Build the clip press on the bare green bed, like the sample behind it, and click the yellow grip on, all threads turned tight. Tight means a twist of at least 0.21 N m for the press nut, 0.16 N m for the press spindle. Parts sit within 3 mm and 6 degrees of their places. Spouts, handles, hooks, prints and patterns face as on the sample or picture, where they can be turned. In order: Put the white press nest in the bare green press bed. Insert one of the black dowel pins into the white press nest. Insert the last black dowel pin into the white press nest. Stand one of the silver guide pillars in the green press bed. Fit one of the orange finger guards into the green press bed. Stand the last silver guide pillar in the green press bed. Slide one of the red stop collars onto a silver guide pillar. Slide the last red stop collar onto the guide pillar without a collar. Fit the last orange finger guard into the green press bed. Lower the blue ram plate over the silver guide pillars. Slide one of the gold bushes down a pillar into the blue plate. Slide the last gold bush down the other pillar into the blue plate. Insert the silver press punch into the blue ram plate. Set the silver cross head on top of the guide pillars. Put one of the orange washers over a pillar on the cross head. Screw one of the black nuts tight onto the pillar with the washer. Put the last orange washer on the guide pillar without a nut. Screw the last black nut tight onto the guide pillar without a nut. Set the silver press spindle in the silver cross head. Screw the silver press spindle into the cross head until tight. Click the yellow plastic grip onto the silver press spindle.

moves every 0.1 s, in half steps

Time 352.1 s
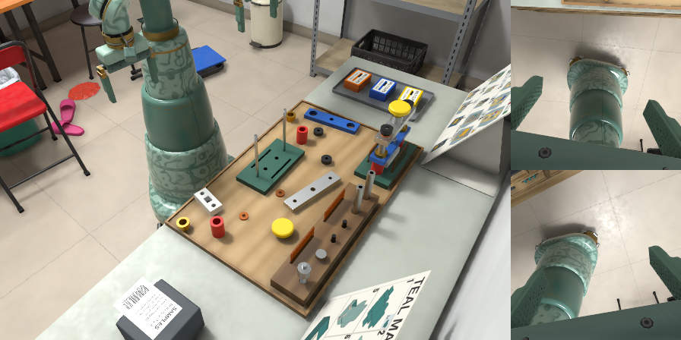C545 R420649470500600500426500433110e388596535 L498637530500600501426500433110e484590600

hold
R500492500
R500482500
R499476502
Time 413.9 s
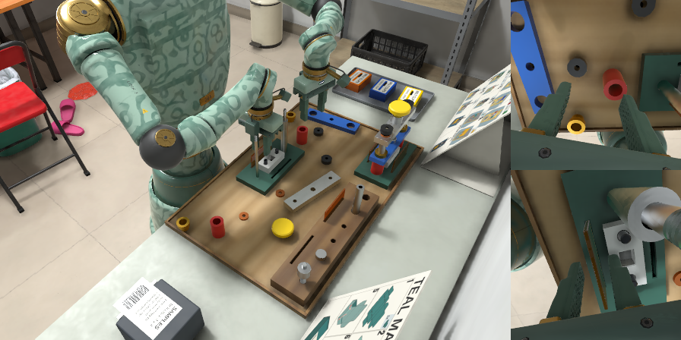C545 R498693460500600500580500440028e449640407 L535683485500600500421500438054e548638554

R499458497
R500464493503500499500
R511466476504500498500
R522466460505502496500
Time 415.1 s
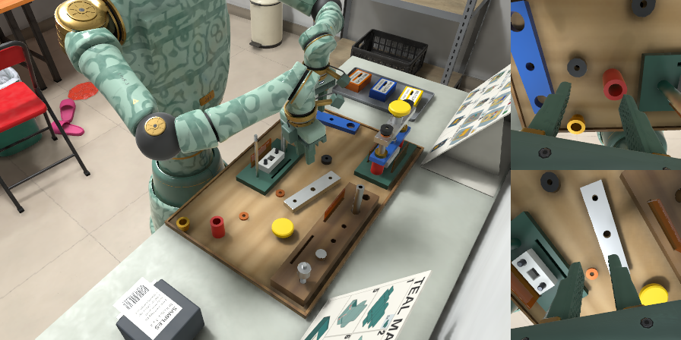C545 R527674430513599508550501413028e452629402 L535683485500600500421500438054e548638554

R583488433502534489500
R584488436501534491500
R580492438501534491500
R578496441499532490500
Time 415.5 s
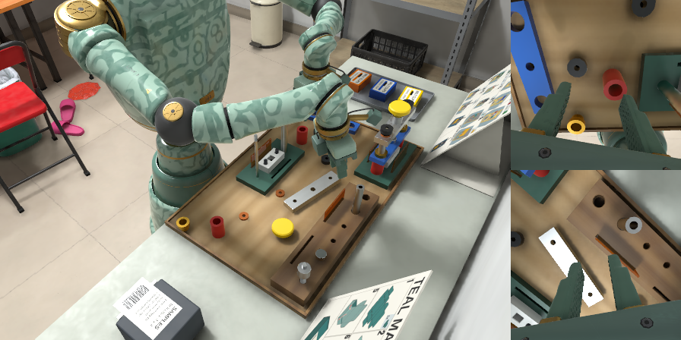C545 R545672417520598507527501404028e462624409 L535683485500600500421500438054e548638554

R560504453499526490500
R542508470500518493500
R520508484498510496500
R508502496
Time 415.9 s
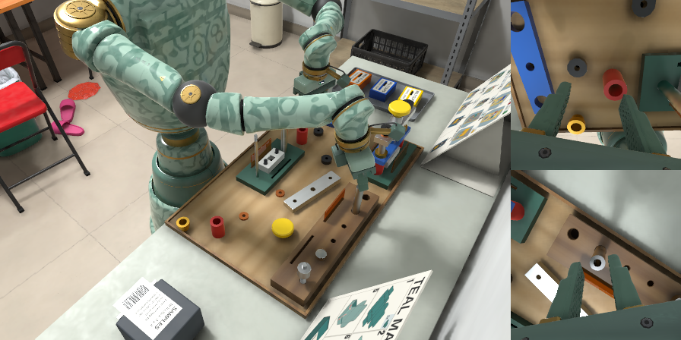C545 R554673409525597504514501401028e468621416 L535683485500600500421500438054e548638554

hold
hold
R499520502500500500510 L495498497506500506500
R500538500 L488498492512500511500e500496471
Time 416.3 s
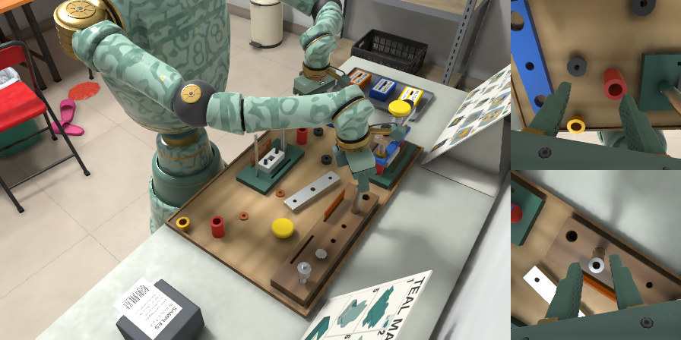C545 R554675409525597503513500401038e469621417 L534683484498600502421500438054e548638554

R500546500 L483506489519500515500
R500540500 L480516487524500518500
R499524502 L480524487526500519500
L481526489526500519500
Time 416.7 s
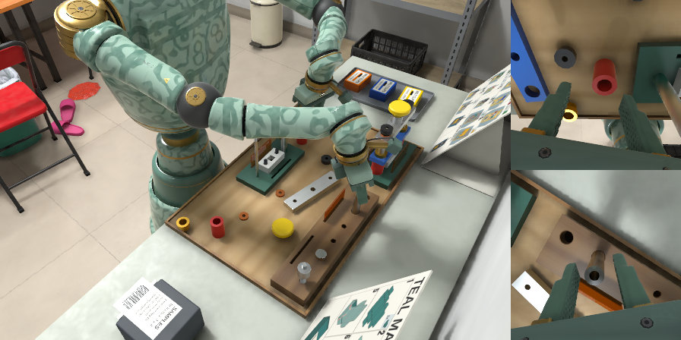C545 R555683409525597503513500401038e469624419 L531686482486597518421500438054e548637543

L484522494521500516500
L491516496516500513500
hold
hold
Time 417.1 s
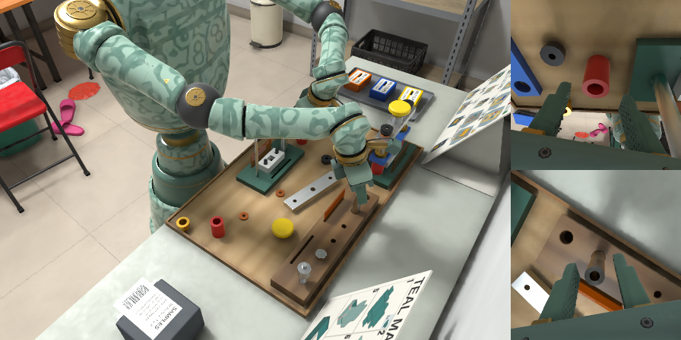C545 R554683409525597503513500401038e469624419 L528690481477593529421500438054e546636537

hold
R500498500500500500462 L499516502500500500500
L499532502
R500500500 L499536502
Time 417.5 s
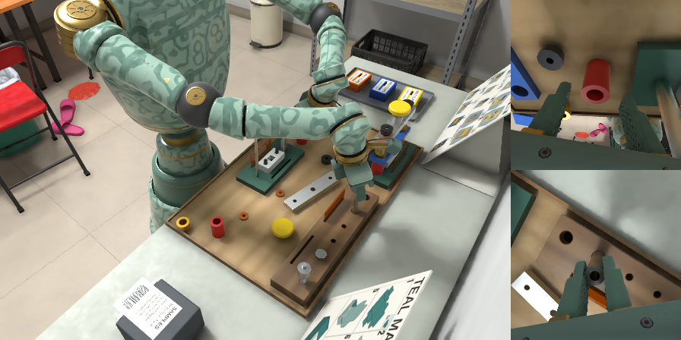C545 R555683409525597503513500401017e469624419 L528693481477593530421500438054e545639537

R499496502 L500528500e486524500
R499480502 L500518500e491518499
R497458501 Le496508499
R496440499
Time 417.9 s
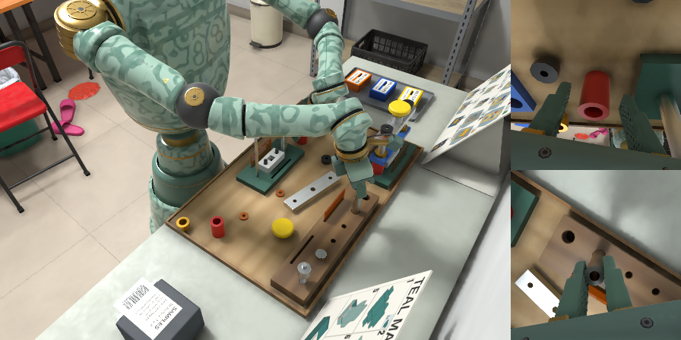C545 R554679409525597503513500401017e469623418 L529697481477593530421500438054e544642537

R492426504
R474416517500502500500
R453412527
R435416536500504500500
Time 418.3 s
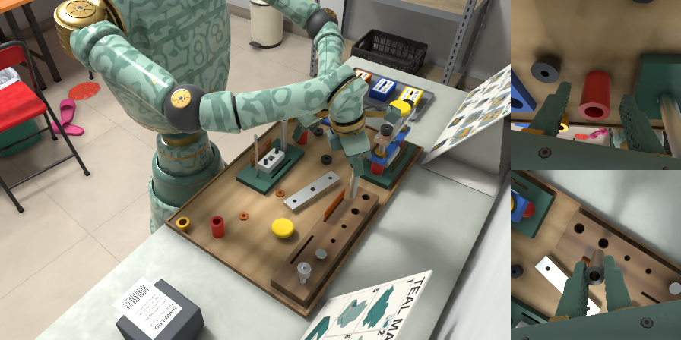C545 R550662412526597502512499401017e464620410 L529697481477593529421500438054e543642537

R423426543502504501500
R415438549
R411446551502502501500
R408452554502504501500
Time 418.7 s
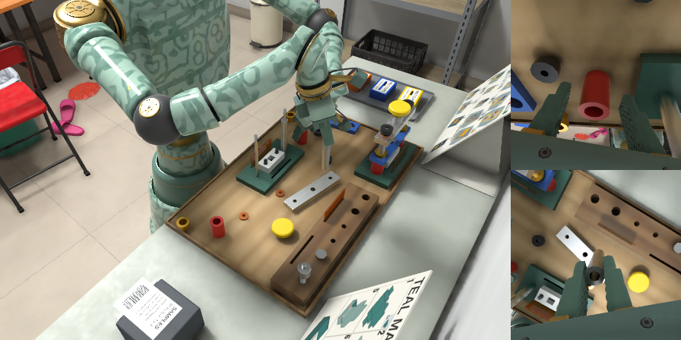C545 R535650420526596502510499401017e452617398 L529697481477593529421500438054e543642537

R406460555
R405464557501504503500
R402468557
R405474557501504503500
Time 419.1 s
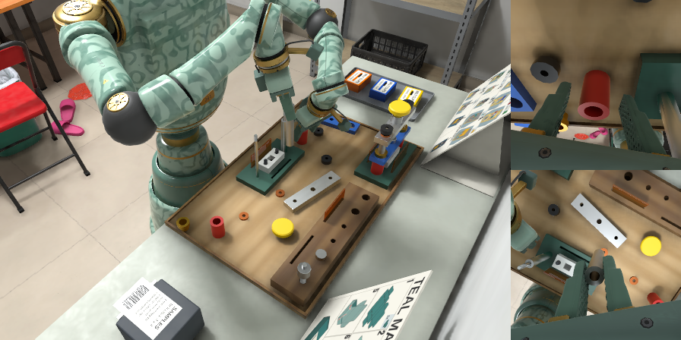C545 R516641432527596501507499400017e443609391 L529697481477593529421500438054e543642537

R408480554
R426492542502502501500
R447502529
R473504516
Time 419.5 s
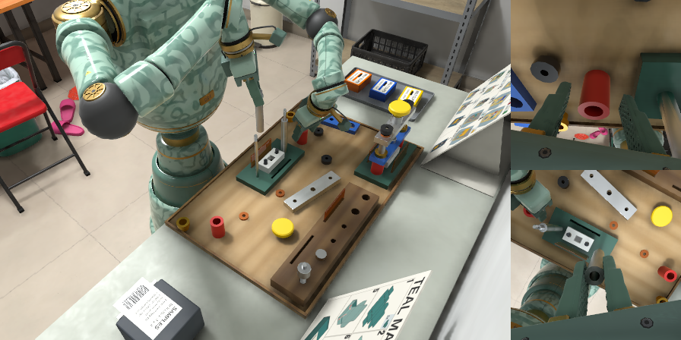C545 R498639442527596501505499400017e437603388 L528697481477593529421500438054e543642537

hold
hold
R499498502
R499500502
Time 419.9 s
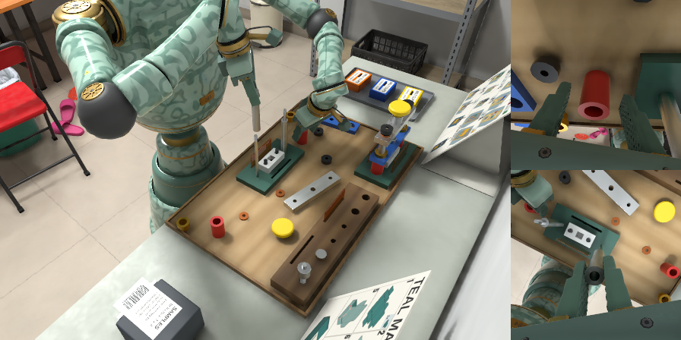C545 R497639442526597501505500400017e437603388 L529697481477593529421500438054e543642537

R496510502
R496520502
R496518502e500520500
R497510501e500516500
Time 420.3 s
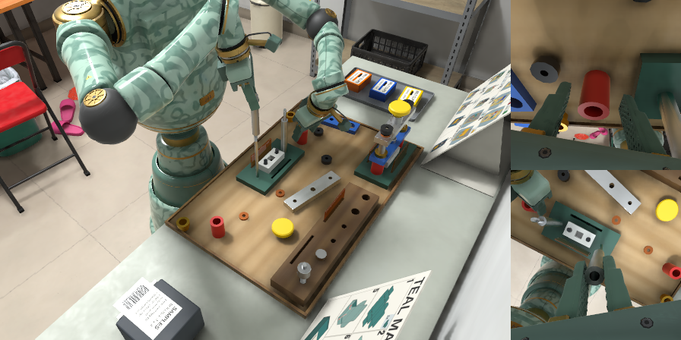C545 R496643443526597501505500400017e437605388 L529697481477593529421500438054e544642537

R497508501499500502500
R500510500
R499520502500500500500
R499536502
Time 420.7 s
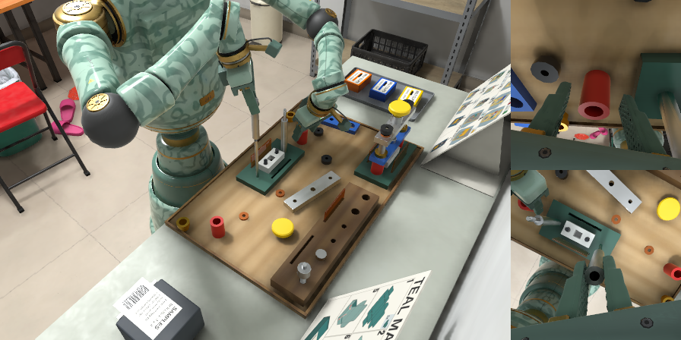C545 R496646443526597501505499400017e437608388 L529697481477593529421500438054e544642537

R497556501
R500572500
R500578500e486568507
R500592500e482578512
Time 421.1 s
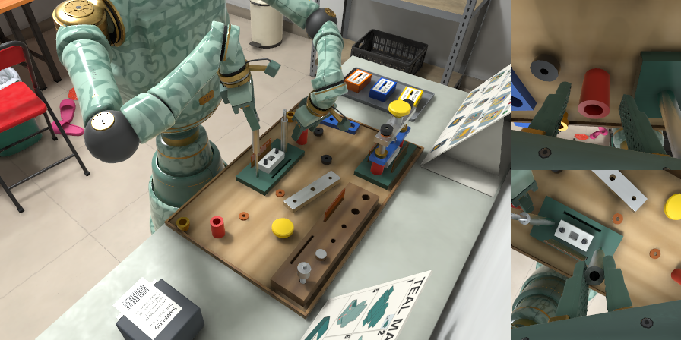C545 R496659443527596500505499400017e435618389 L528697481477593529421500438054e543642537

R500600500
R500598500
R500586500
R499570502
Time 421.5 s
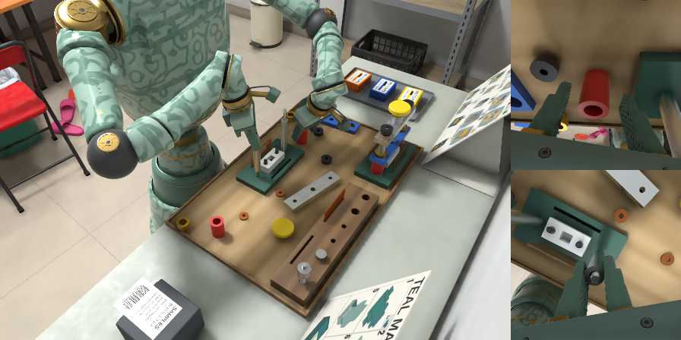C545 R496673443527596501505499400017e431630391 L528697481477593529421500438054e543642537

R499554502
R499542502
R499534502
R500530500
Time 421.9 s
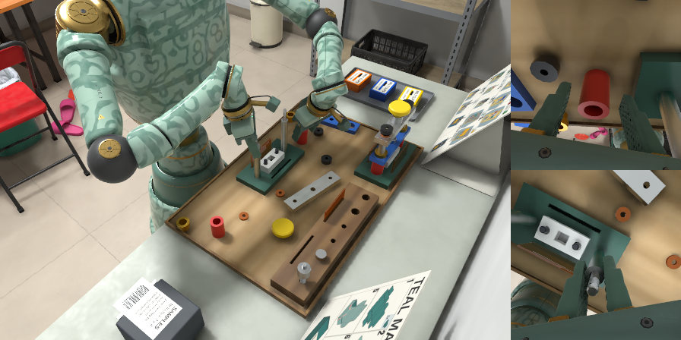C545 R496679443527596501505499400017e430634392 L528697481477593529421500438054e543642537

R500526500
R499520502
R499512502
R499504502
